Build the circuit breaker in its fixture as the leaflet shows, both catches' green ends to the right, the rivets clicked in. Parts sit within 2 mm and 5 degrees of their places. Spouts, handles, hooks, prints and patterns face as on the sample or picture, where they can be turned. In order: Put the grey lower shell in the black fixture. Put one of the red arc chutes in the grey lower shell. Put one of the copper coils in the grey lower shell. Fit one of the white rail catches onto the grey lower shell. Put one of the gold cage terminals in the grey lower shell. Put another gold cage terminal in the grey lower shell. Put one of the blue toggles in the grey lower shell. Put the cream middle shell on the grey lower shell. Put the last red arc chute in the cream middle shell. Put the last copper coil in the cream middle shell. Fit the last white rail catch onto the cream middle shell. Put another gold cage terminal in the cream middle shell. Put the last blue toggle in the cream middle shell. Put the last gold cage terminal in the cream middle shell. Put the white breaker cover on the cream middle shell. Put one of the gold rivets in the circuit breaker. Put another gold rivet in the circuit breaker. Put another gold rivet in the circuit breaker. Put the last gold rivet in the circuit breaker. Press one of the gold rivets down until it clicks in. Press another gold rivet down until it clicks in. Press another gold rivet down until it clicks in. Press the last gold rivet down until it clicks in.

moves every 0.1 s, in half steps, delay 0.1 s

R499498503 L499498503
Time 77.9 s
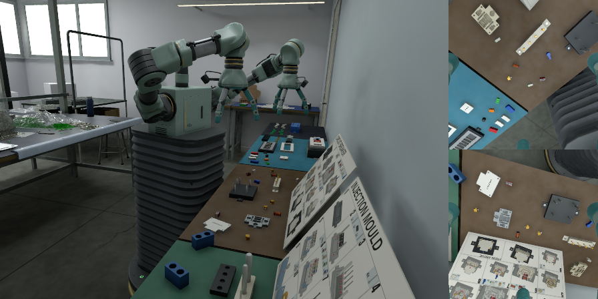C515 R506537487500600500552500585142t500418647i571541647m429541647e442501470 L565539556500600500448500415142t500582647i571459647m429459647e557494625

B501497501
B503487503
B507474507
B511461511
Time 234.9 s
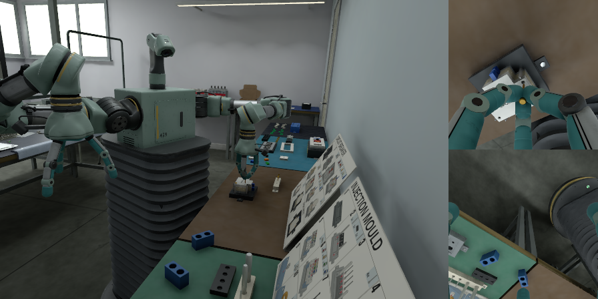C515 R416561404500600500515500599142t500418647i571541647m429541647e354531420 L522598515500600500471500404000t500508646i507496646m494497646e561538573

L500510504
L500516504
L499520503
L499522503
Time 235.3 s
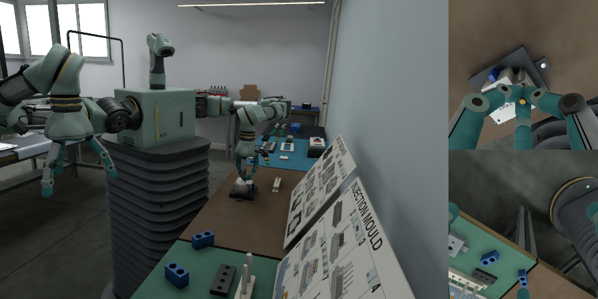C515 R416561404500600500515500599142t500418647i571541647m429541647e354531420 L523600515500600500471500404000t500508646i507496646m494497646e561539574

L498522501
L499516503
hold
hold
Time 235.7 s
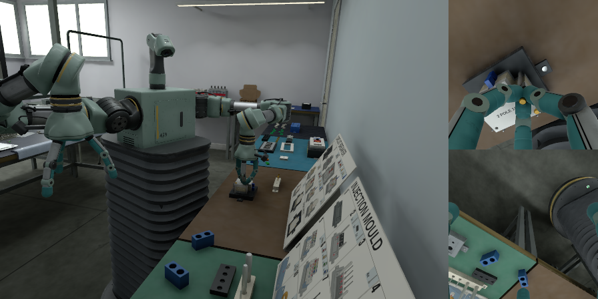C515 R416561404500600500515500599142t500418647i571541647m429541647e354531420 L522604515500600500471500404000t500508646i507496646m494497646e561542573

hold
hold
Lt500498499i498501499m502502499
Lt500499500i499500500m501500500
Lt500502500i501499500m499499500
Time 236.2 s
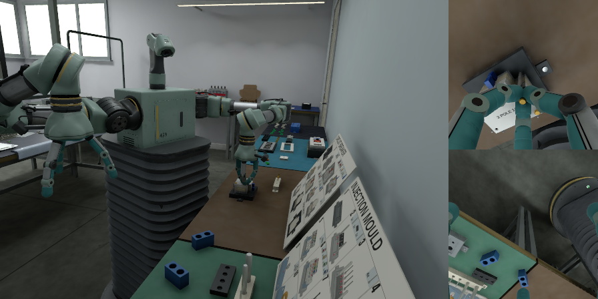C515 R416561404500600500515500599142t500418647i571541647m429541647e354531420 L522604515500600500471500404000t500508646i507496646m494496647e561542574

Lt500503500i502499500m498499500
Lt500504499i504498499m496498499
Lt500508500i507496500m492496500
Li506497500
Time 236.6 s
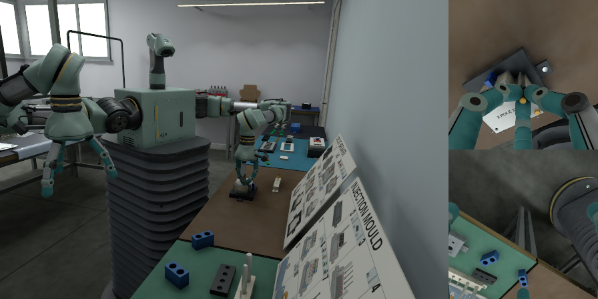C515 R416561404500600500515500599142t500418647i571541647m429541647e354531420 L522604515500600500471500404005t500511646i509495646m492495647e561542574

hold
Li502499500
hold
L499490503
L499478503
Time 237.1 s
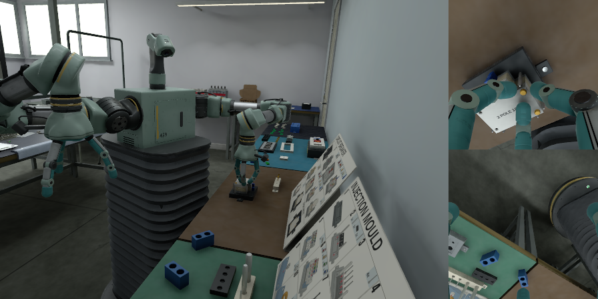C515 R416561404500600500515500599142t500418647i571541647m429541647e354531420 L522604515500600500471500404019t500517647i515492646m485492647e561542574

L504464507
L513458516
L534460535
L562466560
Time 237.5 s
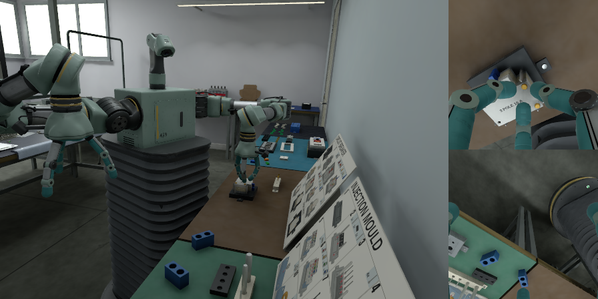C515 R416561404500600500515500599142t500418647i571541647m429541647e354531420 L523600516500600500471500404019t500517647i515492646m485492647e561539575

L589478583
L608488601
L615500609
L618508612
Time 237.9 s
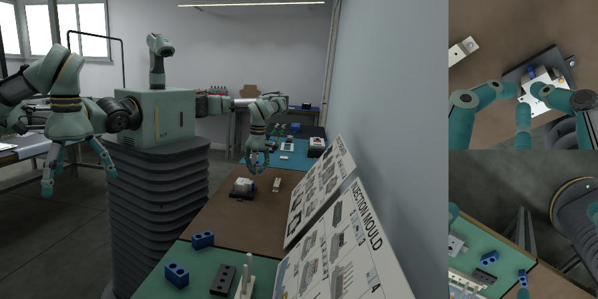C515 R416561404500600500515500599142t500418647i571541647m429541647e354531420 L535596526500600500471500404019t500517647i515492646m485492647e561536592

L614520610
L608532604
L589538586
L561540561
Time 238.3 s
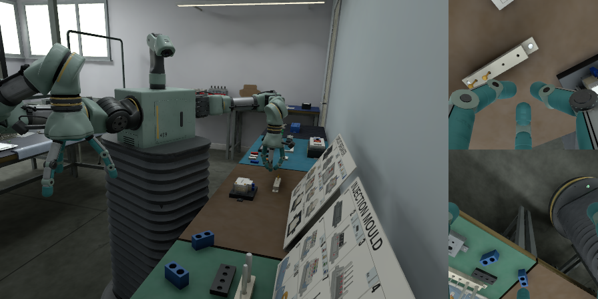C515 R416561404500600500515500599142t500418647i571541647m429541647e354531420 L554598543500600500471500404019t500517647i515492646m485492647e556536614

L534534535
hold
hold
hold
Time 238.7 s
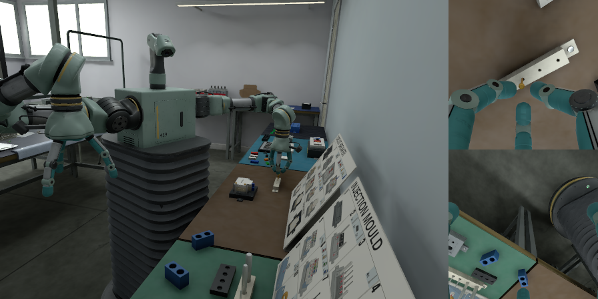C515 R417561404500600500515500599142t500418647i571541647m429541647e354531420 L562604551500600500471500404019t500517647i515492646m485492647e553539621

hold
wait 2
L498508504
L496518505
L496528505
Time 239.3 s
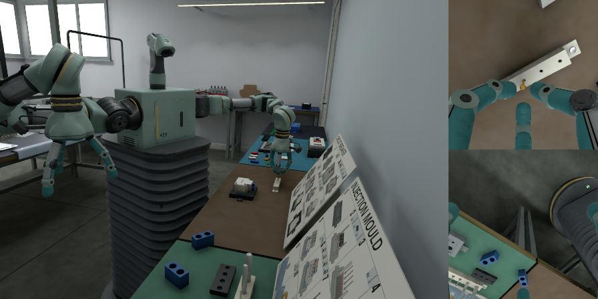C515 R417561404500600500515500599142t500418647i571541647m429541647e354531420 L562605551500600500471500404019t500517647i515492646m485492647e553539621

L498530504
L499530503
L499526503
L498518501
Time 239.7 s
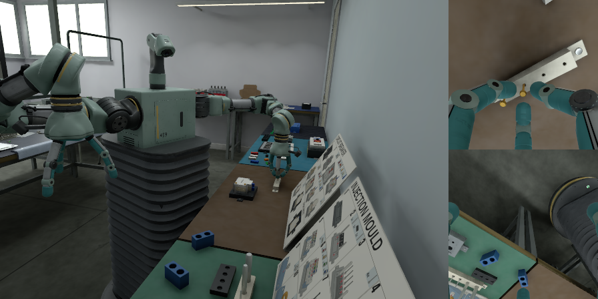C515 R417561404500600500515500599142t500418647i571541647m429541647e354531420 L562609552500600500471500404019t500517647i515492646m485492647e553541621

hold
hold
hold
hold
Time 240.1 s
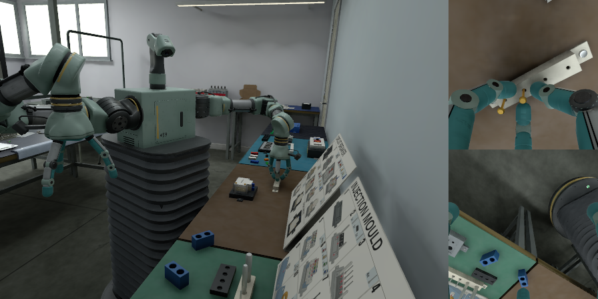C515 R416561404500600500515500599142t500418647i571541647m429541647e354531420 L561612552500600500471500404019t500517647i515492646m485492647e553542621

Lt500495500i496502501m505503500
hold
Lt500495500i496502500m505503500
Lt500495500i494503500m505503500
Lt500495500i494503500m505503500
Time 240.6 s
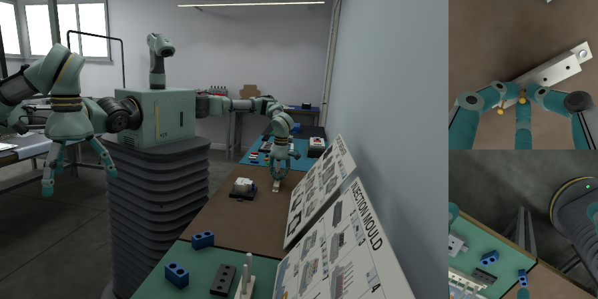C515 R417561404500600500515500599142t500418647i571541647m429541647e354531420 L561612552500600500471500404009t500512647i512494647m490494647e553542621

Lt500495500m505503500
Lt500495500i494503499m505503499
Lt500498499i496502498m504502498
Lt500496497i493504495m507504495
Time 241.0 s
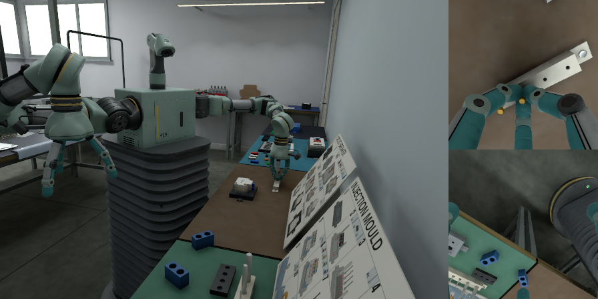C515 R416561404500600500515500599142t500418647i571541647m429541647e354531420 L561612552500600500471500404000t500508647i507496648m493496648e553542621

hold
L499490503m506503496
L499474503i495503497m505502497
L492452498
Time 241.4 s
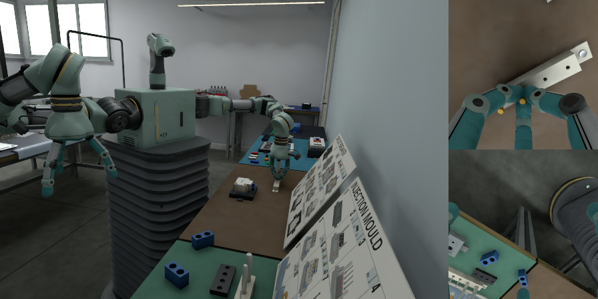C515 R417561404500600500515500599142t500418647i571541647m429541647e354531420 L562612552500600500471500404000t500508646i507496646m494497646e553542621

L476432492
L443424478e508462478
L402426459e517464460
L367438445
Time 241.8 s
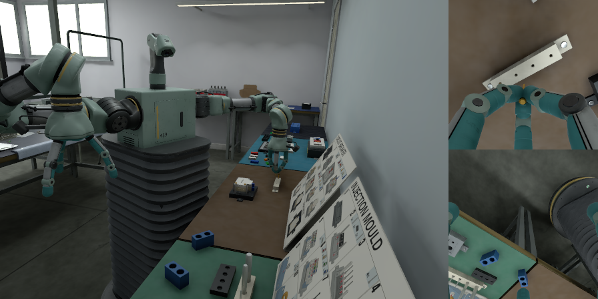C515 R417561404500600500515500599142t500418647i571541647m429541647e354531420 L557602550500600500471500404000t500508646i507496647m494497646e553539621

L344454436
L342474436
L346492438
L372508449
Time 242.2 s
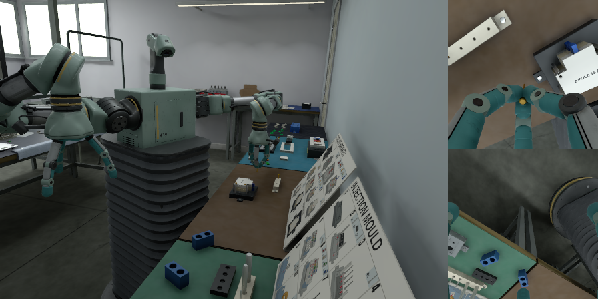C515 R416561404500600500515500599142t500418647i571541647m429541647e355531420 L533595539501600500471500404000t500508646i507496647m494497646e558535607

L409520466499500503500
L449522483
hold
L491506501
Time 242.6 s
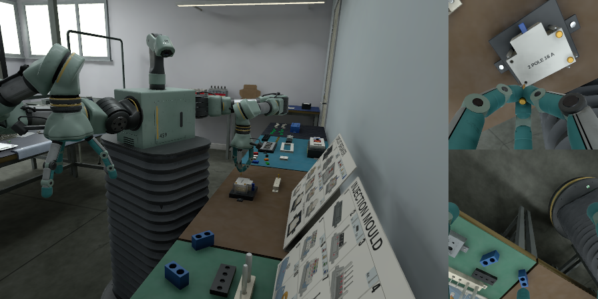C515 R416561404500600500515500599142t500418647i571541647m429541647e355531420 L519598533500600500471500404000t500508646i507496647m494497646e561537590

hold
hold
hold
L502504503
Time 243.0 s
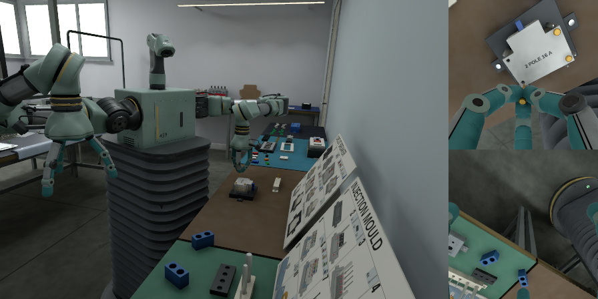C515 R416561404500600500515500599142t500418647i571541647m429541647e355531420 L518598533500600500471500404000t500508646i507496647m494497646e561538589

L500508504
L500516504
L499518503
L498522501
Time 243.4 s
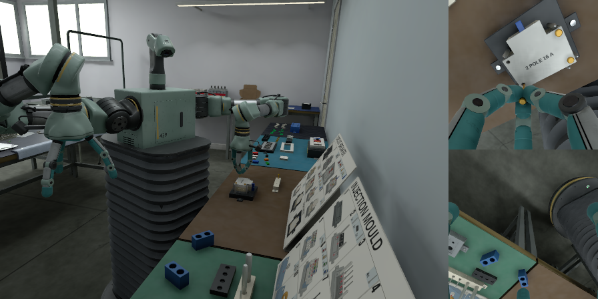C515 R416561404500600500515500599142t500418647i571541647m429541647e355531420 L518600533500600500471500404000t500508646i507496647m494497646e561539589

L498522501
hold
L499508503
hold
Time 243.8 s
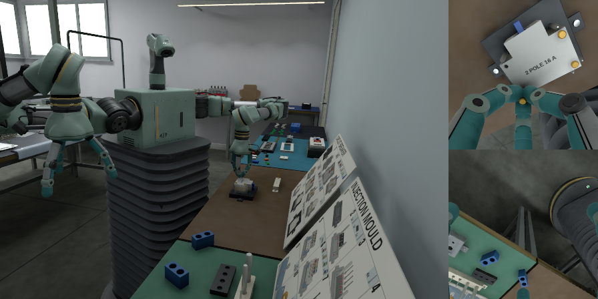C515 R416561404500600500515500599142t500418647i571541647m429541647e355531420 L518603533500600500471500404000t500508646i507496647m494497646e561541589

hold
Li495504497m504503497
hold
Lt500498499i498502499m502502499
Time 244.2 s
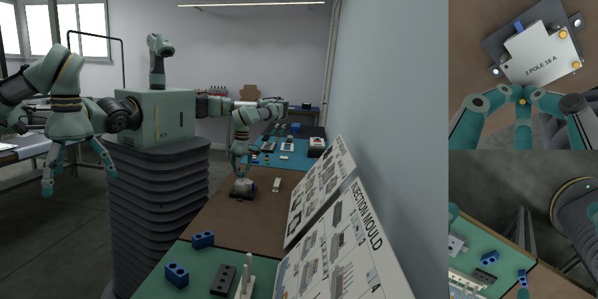C515 R416561404500600500515500599142t500418647i571541647m429541647e355531420 L518604533500600500471500404000t500508646i507496647m494497646e561541589

Lt500499500i500499500m501500500
Lt500502500i501499500m499499500
Lt500503500i502498500m498498500
Lt500504500i503498500m497498500
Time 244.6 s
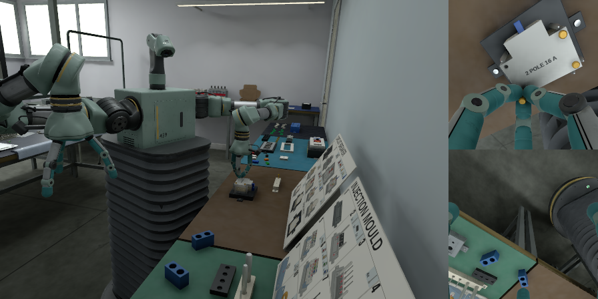C515 R416561404500600500515500599142t500418647i571541647m429541647e355531420 L518604533500600500471500404002t500509646i508495647m493496647e561541589

Lt500508500i507496500m493495500
Lt500506500m493496500
hold
Lt500502500i502499500
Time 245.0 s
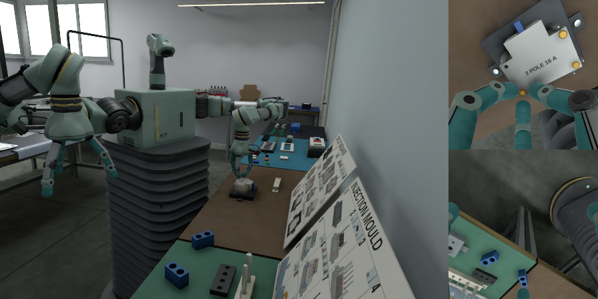C515 R416561404500600500515500599142t500418647i571541647m429541647e355531420 L518604533500600500471500404016t500516646i514492647m487492646e561541589

hold
L499490503
L499474503
L509460506
L524454515
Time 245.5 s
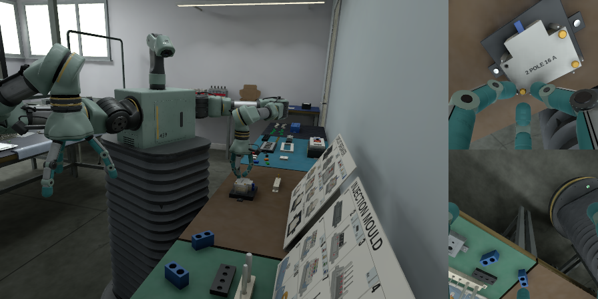C515 R416561404500600500515500599142t500418647i571541647m429541647e355531420 L518603533500600500471500404019t500518646i515491647m485491647e561541589

L557460532
L593474556
L627488575
L646502586
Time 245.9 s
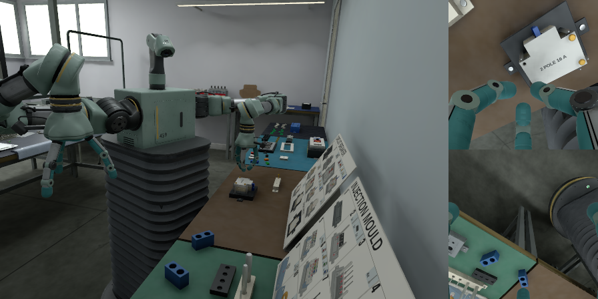C515 R416561404500600500515500599142t500418647i571541647m429541647e355531420 L525596537500600500471500404019t500518646i515491647m485491647e560536598

L653516589
L652532588
L635546577
L605560563
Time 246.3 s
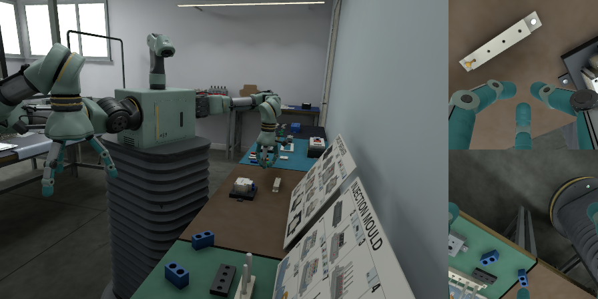C515 R416561404500600500515500599142t500418647i571541647m429541647e354531420 L549598550499600500471499404019t500518646i515491647m485491647e553537621

L568566542
L534564523
L513548509
L501528502
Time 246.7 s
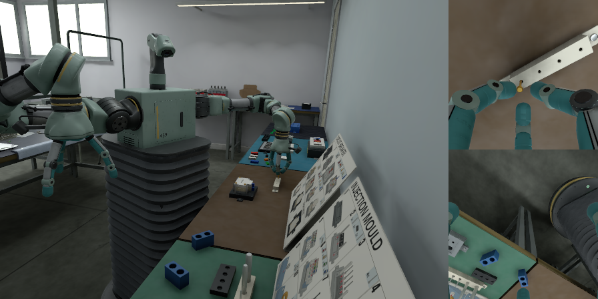C515 R417561404500600500515500599142t500418647i571541647m429541647e355531420 L563608558499600500471500404019t500518646i515491647m485491647e550541627

hold
hold
L498498501
hold
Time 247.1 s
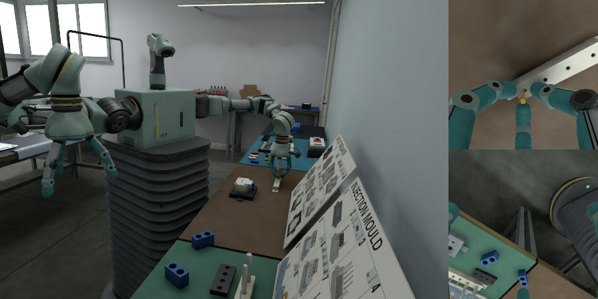C515 R417561404500600500515500599142t500418647i571541647m429541647e355531420 L564612559500600500471500404019t500518646i515491647m485491647e550542627

Lt500496500i496502500m504502500
Lt500495500i495503500
Lm504503500
Lt500495500i495503500m505503500
Lt500495500i495503500m505503500
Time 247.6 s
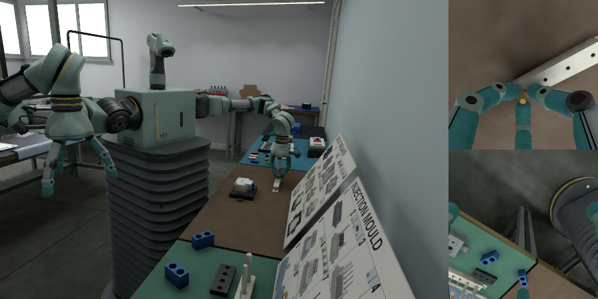C515 R417561404500600500515500599142t500418647i571541647m429541647e355531420 L564612559500600500471500404011t500513646i511493647m488493647e550542627

Lt500495500i495503500m505503500
Lt500495500i495503499m505503499
Lt500497500i498501499m503501499
Lt500497498i495503497m505503497
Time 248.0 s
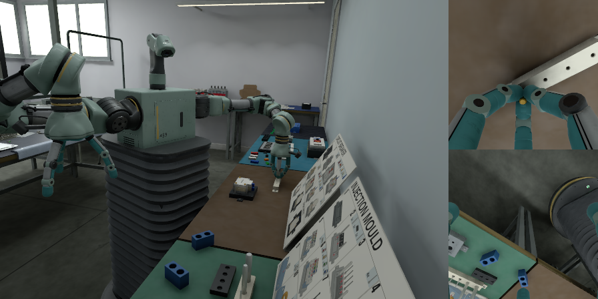C515 R417561404500600500515500599142t500418647i571541647m429541647e355531420 L564612558500600500471500404001t500508647i507496648m492496647e550542627

Lt500496497i493504496m506504496
L499496503
L499482503i494504496
L496464500m505502497
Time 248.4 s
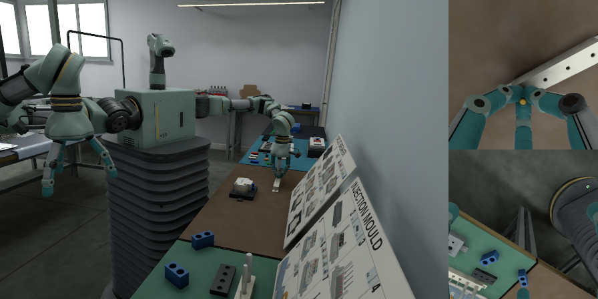C515 R417561404500600500515500599142t500418647i571541647m429541647e355531420 L564612559500600500471500404000t500508646i506496647m493497647e550542627

L485442491
L467428478e508470483
L435424451e520466461
L404430429e531466434
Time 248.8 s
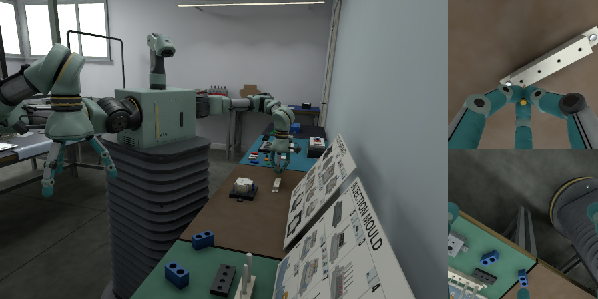C515 R417561404500600500515500599142t500418647i571541647m429541647e355531420 L562605557500600500471500404000t500508646i506497646m493496646e550540627

L377446408
L364464400
L365482402
L376500411
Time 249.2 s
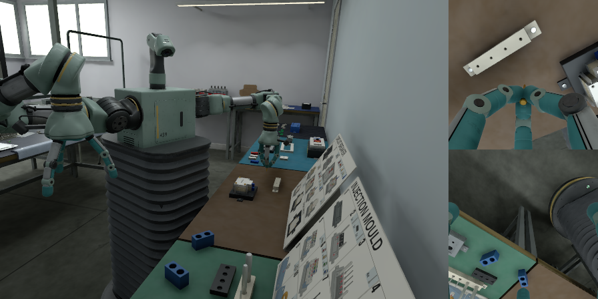C515 R416561404500600500515500599142t500418647i571541647m429541647e354531420 L545595544500600500471500404000t500508646i506497646m493496646e556535614

L406514435
L441522460
L472518482
L488510496
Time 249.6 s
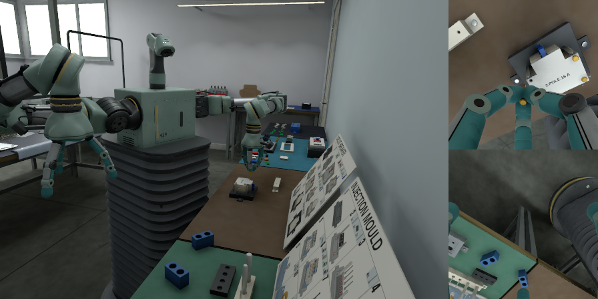C515 R416561404500600500515500599142t500418647i571541647m429541647e354531420 L528597532500600500471500404000t500508646i506497646m493496646e561536594

Li495503497m505503497
hold
hold
L501504502
